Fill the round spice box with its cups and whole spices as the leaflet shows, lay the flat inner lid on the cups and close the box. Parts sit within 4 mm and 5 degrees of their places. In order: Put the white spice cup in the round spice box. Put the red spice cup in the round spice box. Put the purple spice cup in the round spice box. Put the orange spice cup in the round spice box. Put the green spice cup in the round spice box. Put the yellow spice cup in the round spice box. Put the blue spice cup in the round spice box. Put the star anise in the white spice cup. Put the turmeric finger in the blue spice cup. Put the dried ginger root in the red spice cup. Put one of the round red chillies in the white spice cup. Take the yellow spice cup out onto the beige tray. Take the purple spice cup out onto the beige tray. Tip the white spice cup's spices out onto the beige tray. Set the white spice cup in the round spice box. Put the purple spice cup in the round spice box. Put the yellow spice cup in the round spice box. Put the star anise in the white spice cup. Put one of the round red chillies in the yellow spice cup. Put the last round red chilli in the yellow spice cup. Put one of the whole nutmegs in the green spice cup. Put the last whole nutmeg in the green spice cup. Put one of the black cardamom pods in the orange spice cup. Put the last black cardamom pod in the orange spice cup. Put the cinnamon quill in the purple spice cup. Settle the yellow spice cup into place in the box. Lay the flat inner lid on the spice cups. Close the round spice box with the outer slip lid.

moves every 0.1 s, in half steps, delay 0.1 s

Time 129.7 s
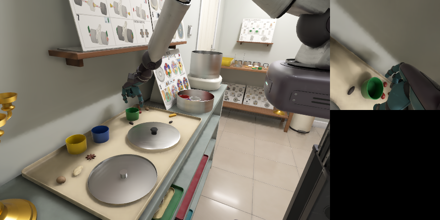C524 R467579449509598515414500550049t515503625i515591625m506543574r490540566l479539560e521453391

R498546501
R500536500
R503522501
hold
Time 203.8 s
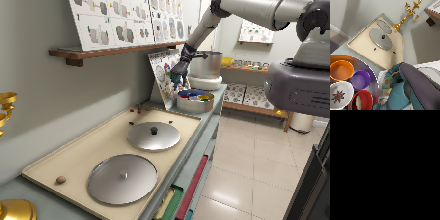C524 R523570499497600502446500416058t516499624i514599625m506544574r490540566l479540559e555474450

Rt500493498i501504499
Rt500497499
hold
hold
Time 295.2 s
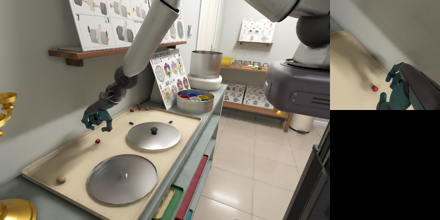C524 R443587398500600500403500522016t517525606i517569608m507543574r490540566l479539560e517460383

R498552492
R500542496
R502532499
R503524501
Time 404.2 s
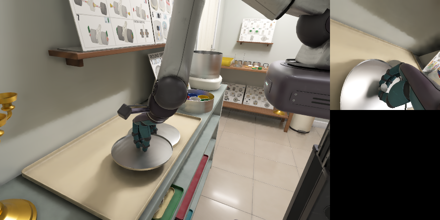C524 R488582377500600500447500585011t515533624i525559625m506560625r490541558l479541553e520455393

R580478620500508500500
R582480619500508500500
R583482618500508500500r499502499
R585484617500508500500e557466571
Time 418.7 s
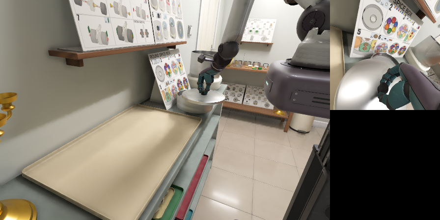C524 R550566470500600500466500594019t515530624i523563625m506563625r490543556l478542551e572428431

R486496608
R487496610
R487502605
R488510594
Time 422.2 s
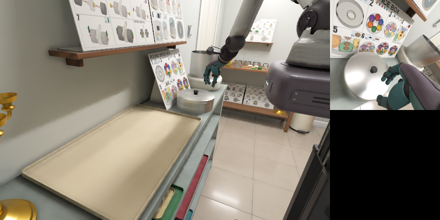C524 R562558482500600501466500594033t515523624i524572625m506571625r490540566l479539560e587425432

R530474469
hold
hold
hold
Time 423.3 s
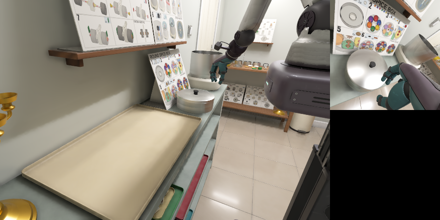C524 R567554477500600500466500594034t515523624i524572625m506571625r490540566l479539560e592419426

done
